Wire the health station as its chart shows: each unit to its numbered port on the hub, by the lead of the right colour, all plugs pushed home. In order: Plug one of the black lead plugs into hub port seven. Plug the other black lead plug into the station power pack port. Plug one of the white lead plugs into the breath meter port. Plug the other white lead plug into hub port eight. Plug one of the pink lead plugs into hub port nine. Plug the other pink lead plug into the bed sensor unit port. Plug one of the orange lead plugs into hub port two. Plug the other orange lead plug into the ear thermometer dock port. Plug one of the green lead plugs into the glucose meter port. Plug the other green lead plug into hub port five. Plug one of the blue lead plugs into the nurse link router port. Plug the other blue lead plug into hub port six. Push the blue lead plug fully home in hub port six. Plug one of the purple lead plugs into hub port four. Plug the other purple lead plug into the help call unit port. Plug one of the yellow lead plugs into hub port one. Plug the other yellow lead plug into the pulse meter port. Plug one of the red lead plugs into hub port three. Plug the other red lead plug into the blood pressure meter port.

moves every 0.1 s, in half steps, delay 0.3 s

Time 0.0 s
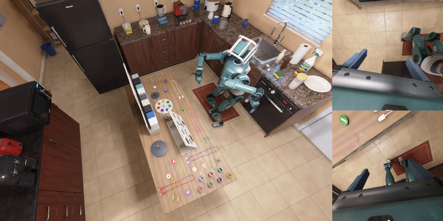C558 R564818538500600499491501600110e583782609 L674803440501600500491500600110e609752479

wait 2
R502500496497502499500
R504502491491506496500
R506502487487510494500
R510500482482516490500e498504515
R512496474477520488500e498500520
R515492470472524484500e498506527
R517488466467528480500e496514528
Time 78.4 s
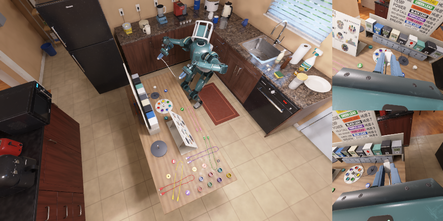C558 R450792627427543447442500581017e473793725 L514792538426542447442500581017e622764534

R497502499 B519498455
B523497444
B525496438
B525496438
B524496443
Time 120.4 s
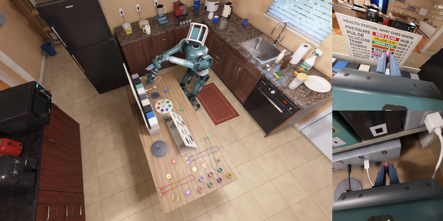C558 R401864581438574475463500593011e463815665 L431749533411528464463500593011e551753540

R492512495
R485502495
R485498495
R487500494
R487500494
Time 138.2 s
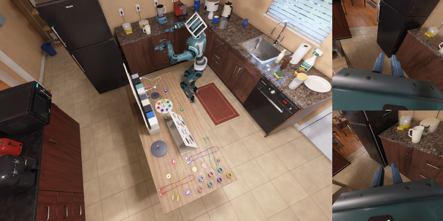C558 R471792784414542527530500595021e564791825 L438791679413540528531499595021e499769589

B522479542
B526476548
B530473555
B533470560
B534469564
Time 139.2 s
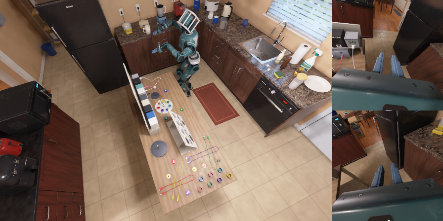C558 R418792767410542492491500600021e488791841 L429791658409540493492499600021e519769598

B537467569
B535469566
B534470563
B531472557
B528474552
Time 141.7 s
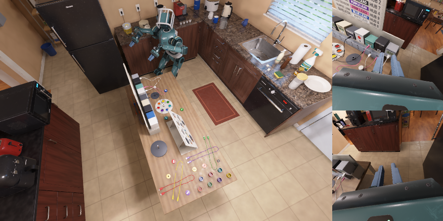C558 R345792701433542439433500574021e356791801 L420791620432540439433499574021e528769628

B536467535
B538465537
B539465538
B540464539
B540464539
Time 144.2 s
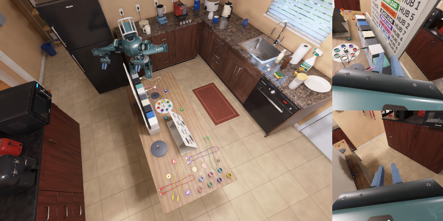C558 R280792591484542411402500517021e227791677 L389791573483540410402499518021e470769645

B506494507
B504497504
hold
hold
hold
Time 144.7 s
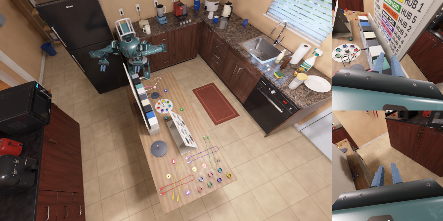C558 R279792584488542410401500514021e223791669 L388791570487540410401499514021e467769645

hold
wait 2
B500499501
B500497504
B501494507
B502492510
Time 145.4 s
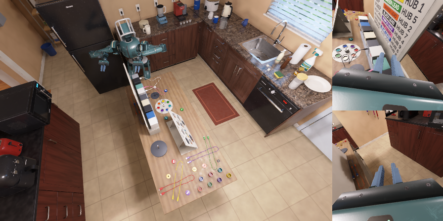C558 R279792584488542410401500514021e223791669 L388791570487540410401499514021e466769645

B502489514
B502487517
B503485520
B503482523
B504480525
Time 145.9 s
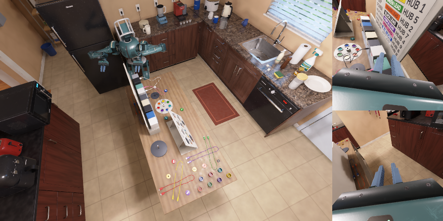C558 R280792581491542410401500510021e220791663 L389792571490540409401499511021e464769650

B504478528
B505476531
B505474534
B505473536
B506471538
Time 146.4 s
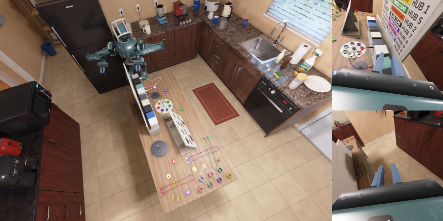C558 R281792574500542409400500500021e214791649 L391791575499540409400499501021e458769661

B506469540
B506467542
B507466544
B507465545
B507464546
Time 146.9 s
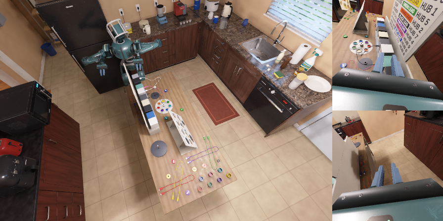C558 R285792564513542410401500486021e207791627 L394792580512540409401499486021e447769676

B508463547
B508462549
B508462549
B508462550
B508461551
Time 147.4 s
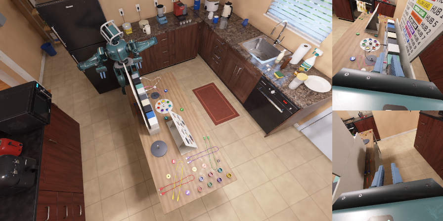C558 R291792552529542414405500468021e203791600 L395791588528540413405499469021e430769691

B508461551
B508461550
B508461550
B508462549
B508463548
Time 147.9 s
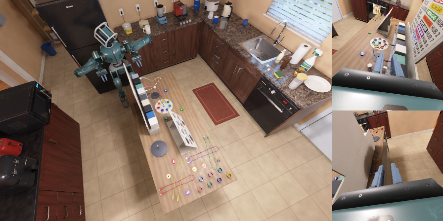C558 R301792541545542421413500450021e205791570 L396791596545540420413499451021e410769704

B508463548
B508463548
B507465546
B507466544
B507467542
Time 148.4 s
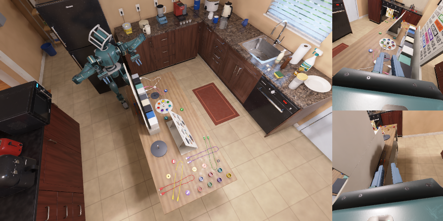C558 R312792531559542431424500435021e213791543 L395791604559540430424499435021e389769712

B506468541
B506470538
B505472536
B505474534
B505476532
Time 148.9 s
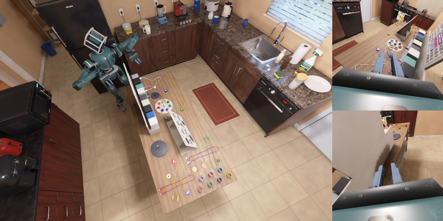C558 R323792525570542442436500423021e223791521 L393791610570540441435499424021e369769716

B504478529
B504480526
B503482524
B503484521
B502486517
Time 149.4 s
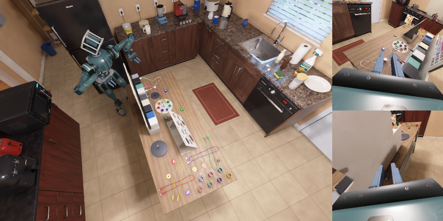C558 R332792522576542451446500416021e232791506 L391792615576540450445499416021e355769717

B502489514
B502491511
B501494508
B500496505
hold
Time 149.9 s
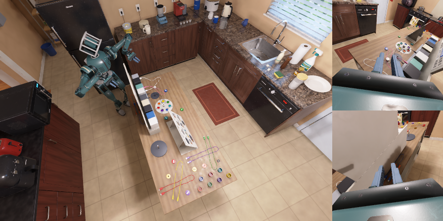C558 R337792520580542456452500412021e238791498 L389791617580540455451499413021e347769717

hold
hold
R492508502502494503500
R481518504502486508500 L500500500502500499500
R465532505507472515500
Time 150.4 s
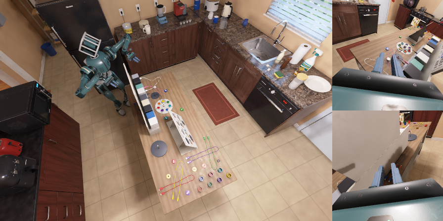C558 R338792520580542457453500412021e239791497 L389791618580540456453499412021e346769717

R451544508509462523500
R439550511508456525500 L500500500501500502500
R436552513507452526500
R435552512505450527500 L502500499
R435552512500452528500 L502500499501498502500
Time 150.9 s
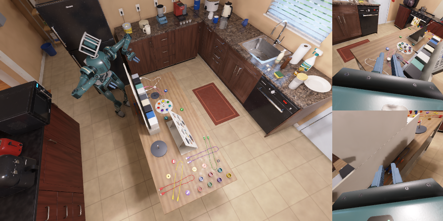C558 R329800522581555479475499403021e219793497 L389792618580541457452500412021e346768717

R436550511498454527500
R440546509497456525500
R455534506497468518500
R472522503498480513500
R487510501
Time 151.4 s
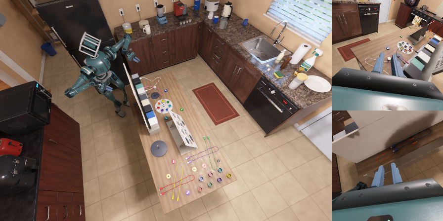C558 R311815525565574513520500402021e203792502 L389792618580542458453500412021e346768716

hold
hold
R500500500
B500500501
B500497506
B499492516
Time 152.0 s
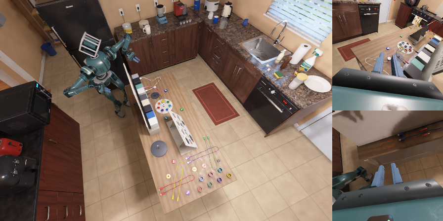C558 R305819525557579520532500405021e202792502 L389792618580542458453500412021e346768716

B499486528
L499500498 B499480540
B499476549
B499472557
B499469563
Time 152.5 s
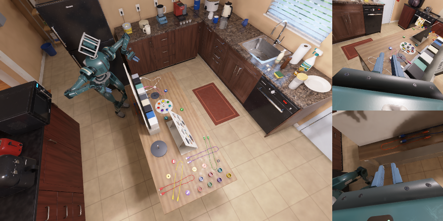C558 R311819526556579524540500408021e209792494 L387792625583542464461500408021e336768719

B499466569
B499465572
B499465572
B500466569
B500467567
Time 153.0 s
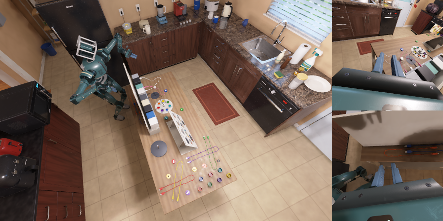C558 R327819529548579538562500421021e237792473 L376792643590542486485500401021e303768723

L502500499 B499470563
B499473556
B499477546
B499483536
B499488525
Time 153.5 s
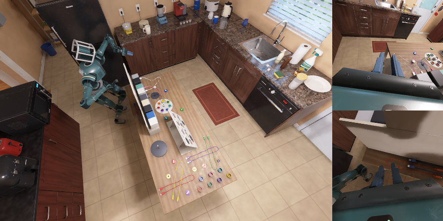C558 R342819536537579548579500439021e268792460 L362792659590542509510500400021e271768718

B500493514
B498497507
B491495509
B480488518
B470480528
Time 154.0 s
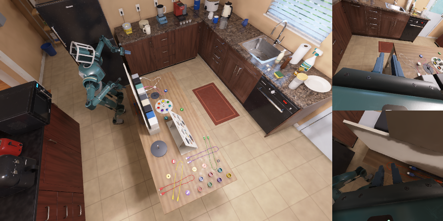C558 R347819539533579551584501446021e280792457 L356792664589542517518500402021e260768714

B462474537
B455469544
B451465549
B449464551
R499500498 B450465550
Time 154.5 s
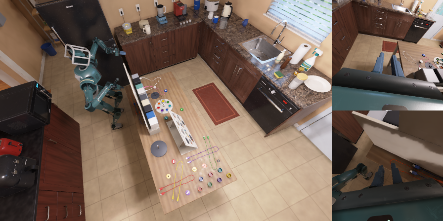C558 R337819538526579555590500456021e280792448 L332792663587542527529500404021e231768702

B452466547
B457470542
B464475536
B472481529
B481488519
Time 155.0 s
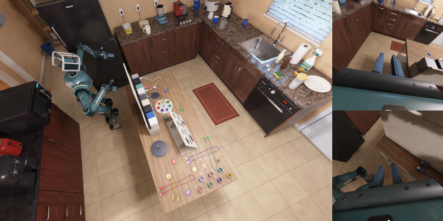C558 R322819533516579559596500473021e283792434 L293791654580542542546500411021e188768674

B491494508
B499496497
B502493485
B502487472
B501481460
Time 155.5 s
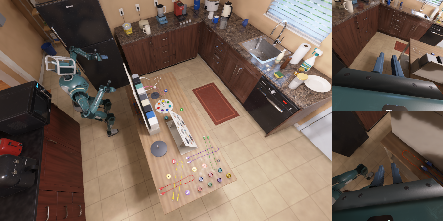C558 R318818530513579560598500479021e284792429 L282791649578542547552500414021e175768663

B501476451
R502500499500498500500 B501472443
B501468436
B501466432
B501465430
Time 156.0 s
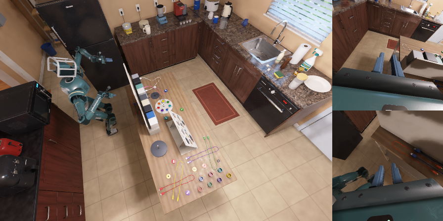C558 R322819502522579557593500464021e272792408 L306792625584542534537500407021e203768656

R498500501 B501466430
B501467431
B501469436
B502472443
B502476451
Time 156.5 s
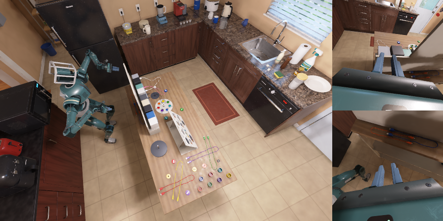C558 R318819453536579549581500441021e245792376 L335792577590542510511500401021e244768634

B501481462
B501487473
B500494486
hold
hold
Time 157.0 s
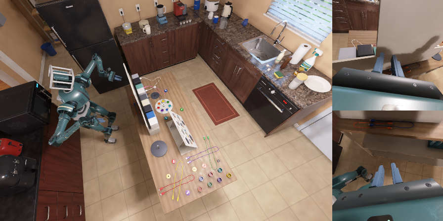C558 R308819423544579542569500428021e223792360 L347791542591542495494500400021e266768614

hold
hold
hold
hold
R500500500500500500504 L502504485499508503504
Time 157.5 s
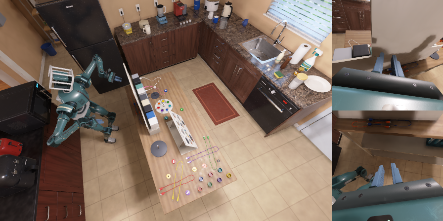C558 R308819423544579542569500427021e222792359 L347792541591542494493500400021e267768613

L506510464501518506500
L513518433502530511500
L516526406503542517500
L516532392506552517500e542482458
L518532386509556518500e546480449
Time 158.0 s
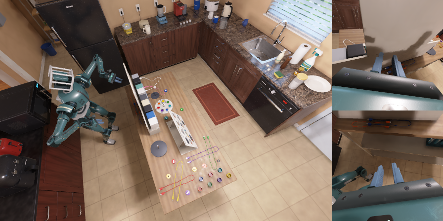C558 R308819423544579542569500427025e222792359 L348794533587546483480500402025e270767611

L516532387510556517500e553486440
L515532390510554517500e557496433
R504498502502502499500 L517536396511552514500e561510428
R510496505502506496500 L519544404512548512500e562528425
R518492510503514493500 L523552418511542507500e557542428
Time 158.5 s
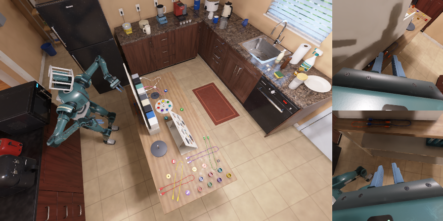C558 R308819423544579542569500427025e222792359 L353803502559563450435500424025e284764596

R525488515506520491500 L526564431510534505500e551550429
R535482519509526488500 L529576447508526505500e543556436
R542480523510532485500 L534584463507520503500e533560447
R552476527509538480500 L539594479504512502500e523560458
R558472530512542477500 L542604488
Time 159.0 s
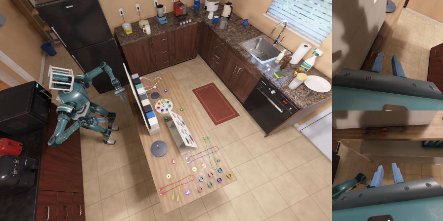C558 R314816426556574538557500418025e226793359 L360819481533573440412500452025e299775576

R561470531509546473500 L544608495
R563470530507548473500 L543610497501500497500
R560470526505546474500 L542606500
R554470523503544475500 L539596499e503564451
R539476518501534478500 L529572498
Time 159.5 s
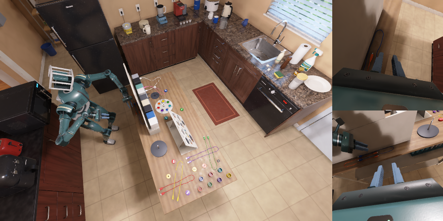C558 R329808434581556516520499402025e246795364 L371848477528574439409500458025e304795565

R522486510499520487500 L519542500
R509494504499510494500 L507518500
L503504501
R500500500
L500500500
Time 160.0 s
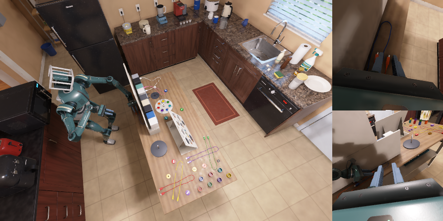C558 R339803438590542494493500400025e264797373 L378864477528574439409500458025e304807556

L500500500500500500493
L500504500
L497510499
L493518497500502500500
L489526497500504500500
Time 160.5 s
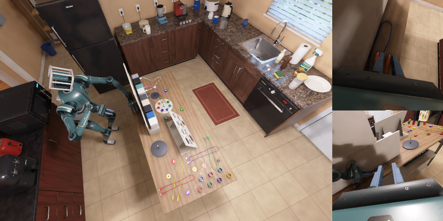C558 R339803438590542493493500400025e264797373 L378865477528574439409500458018e304807556

L488530496500506500500
L491530496
L493530497500502500500
L497528499
L498522501
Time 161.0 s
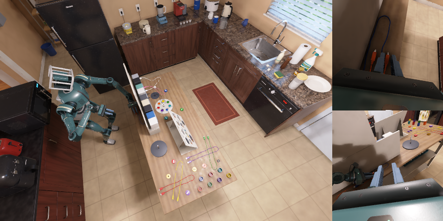C558 R339803438590542494493500400025e264797373 L375872476526574438408500461018e303811555

L500514500
L500508500
hold
hold
L498502501501502502482
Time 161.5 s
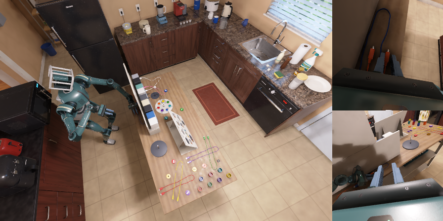C558 R338803438590542494493500400025e264797373 L375876476526574438408500461018e303815553

hold
hold
L498500501
hold
hold
hold
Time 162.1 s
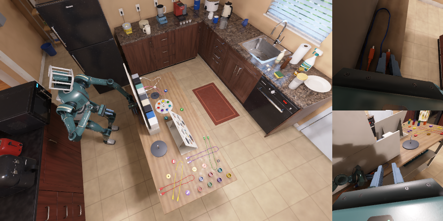C558 R339803438590542494493500400025e264797373 L375876476525574438408500462011e303815553

L496480509500496500500
R500500500502500499500 L491454520499494498500e508458551
L487424533498492497500e508436570
L482406544495490499500e499428583
L482402548489488497500
L483406550484486493500
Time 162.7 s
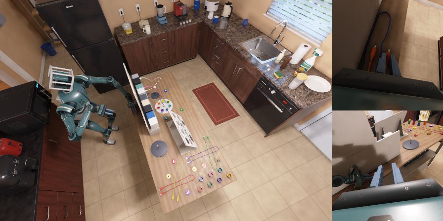C558 R339803438591542494493500400025e264798373 L373867480529574439409501458011e304806563

L486408550483484492500
L487406548485484490500e468442571
L485408549485486490500e466444563
L485408549485486490500
L486406550485484490500
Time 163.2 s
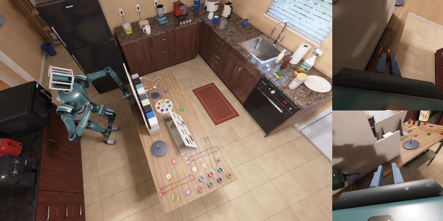C558 R339803438591542494493500400025e264798373 L369841494543563435417501445011e297789586

L486408550485484490500
L487408548486486488500
L489406547486486488500e454474544
L489408539486488488500
L491406531486488485500
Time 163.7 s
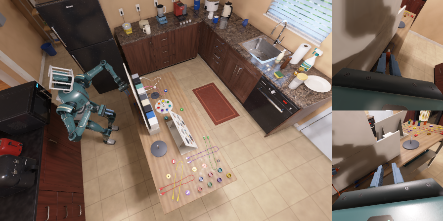C558 R339803438591542494493500400025e264798373 L365815508559548435426500433011e285779602

L495406519486490485500
L499404510483492484500
L500404500482496483500
L502404492484498482500e497490499
R501502502 L504404484484498482500e505488492
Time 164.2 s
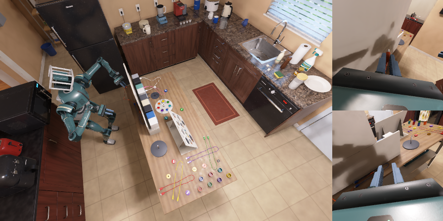C558 R339803438591542494493500400025e264798373 L362788516571530436433500426011e276776609

R502504503 L502408476484498482500e514490484
R506510506499500503500 L492418472486496485500
R509514511500500504500 L482428466490494487500
R515522517500502504500 L473440463493492492500
R520528521501502506500 L463450459495490496500
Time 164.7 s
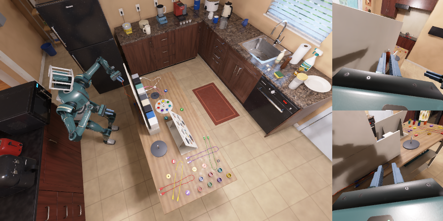C558 R339804439590543494493500400025e265798374 L362763511576508435435500424011e278773607

R526536527501502509500 L452464456500488500500
R529542532501502509500e536510532 L442474451504486502500
R531548535501502509500e538510535 L433482447506484506500e514450457
R532548537501502509500 L430486446505484509500e510440447
R534552540502502511500 L427488446506482510500
